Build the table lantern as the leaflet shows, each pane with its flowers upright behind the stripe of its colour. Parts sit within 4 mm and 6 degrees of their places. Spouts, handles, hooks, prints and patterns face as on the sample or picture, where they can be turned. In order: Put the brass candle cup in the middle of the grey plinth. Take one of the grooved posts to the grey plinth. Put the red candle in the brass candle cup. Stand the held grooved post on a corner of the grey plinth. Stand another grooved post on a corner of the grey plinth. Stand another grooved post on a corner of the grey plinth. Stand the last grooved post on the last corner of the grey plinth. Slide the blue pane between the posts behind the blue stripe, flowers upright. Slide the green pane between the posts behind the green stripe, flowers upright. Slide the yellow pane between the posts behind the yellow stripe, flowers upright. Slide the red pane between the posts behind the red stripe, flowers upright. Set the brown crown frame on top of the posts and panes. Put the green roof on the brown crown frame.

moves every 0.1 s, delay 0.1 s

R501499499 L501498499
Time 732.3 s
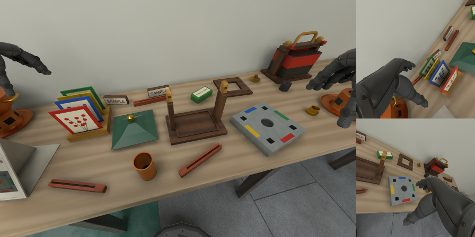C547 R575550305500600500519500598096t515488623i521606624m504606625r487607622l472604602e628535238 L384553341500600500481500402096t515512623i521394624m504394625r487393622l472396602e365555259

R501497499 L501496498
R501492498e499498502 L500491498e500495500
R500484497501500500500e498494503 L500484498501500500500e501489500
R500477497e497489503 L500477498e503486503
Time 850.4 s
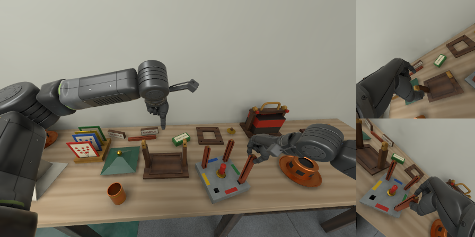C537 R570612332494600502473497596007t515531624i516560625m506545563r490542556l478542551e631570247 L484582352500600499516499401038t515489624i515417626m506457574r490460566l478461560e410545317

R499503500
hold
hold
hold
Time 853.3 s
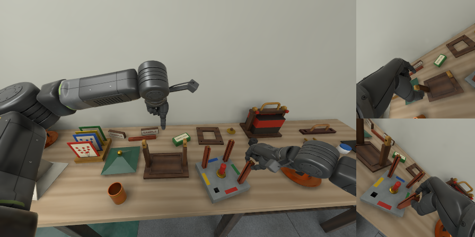C537 R571620329493600506473493596003t515537622i515564625m506545563r490543556l478542551e632573244 L484582353500600499516499401038t515489624i515417626m506457574r490460566l478461560e410546318

R502517499
R503519501
R503523500
R502524497
R501523496
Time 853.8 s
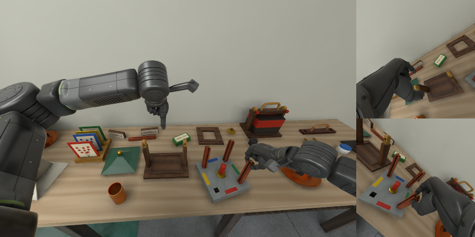C537 R571622330493600506473493596002t515537622i515564625m506545563r490543556l478542551e632573244 L484582353500600499516499401038t515489624i515417626m506457574r490460566l478461560e410546318

R502520495497500499500
R502520496
hold
hold
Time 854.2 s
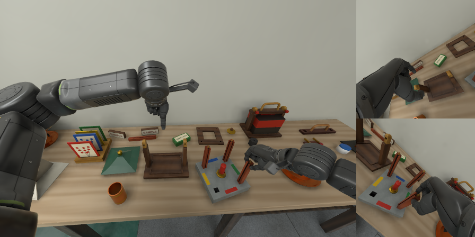C537 R571623330493600507473492596001t515540621i515566625m506545563r490543556l478542551e632574244 L484582353500600500516500401038t515489624i515417626m506457574r490460566l478461560e411546318

R502515497
R501511498497500500500t506533481i510452473
R500505498499500500500
R499500499500500500500
R499499499
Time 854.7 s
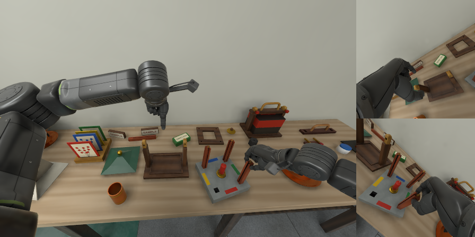C537 R571622330493600507473492596001t515540621i515566625m506545563r490543556l478542551e632573243 L484582352500600499516499401038t515489624i515417626m506457574r490460566l478461560e410546317

R499499499
R499499499500500500500
hold
hold
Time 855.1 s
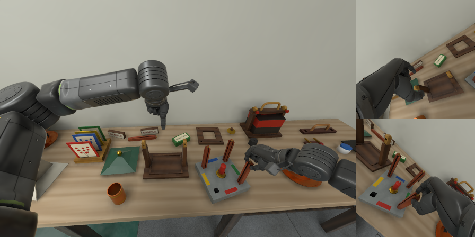C537 R571622329493599507473491596001t515539621i515566625m506545563r490543556l478542551e632573242 L484582352500600499516499401038t515489624i515417626m506457574r490460566l478461560e410545317

Rt504527487i507462483 L496507505501500499500t500497500i500502500
Rt501510497i502486497 L491516513502500497500t500492500i500508500
Rt500499500i500501500 L484529525503500496500t500488500i500512500
Ri500503500 L480537533504500494500t500489500i500512500
